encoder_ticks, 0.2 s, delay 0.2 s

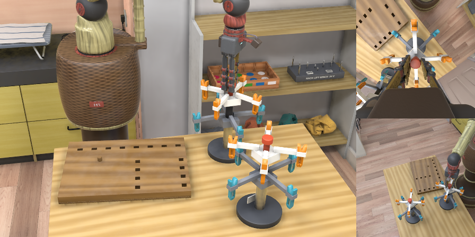R joints -44 33 17 61 0 68 169, 554 509 287, 1 0 -100, -83 56 -1, 30. Torso joints 277. Camera 1973 252 1059, -84 5 -54, 6 100 0
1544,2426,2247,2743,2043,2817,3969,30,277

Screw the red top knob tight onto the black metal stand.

1543,2427,2247,2743,2044,2817,3967,43,277
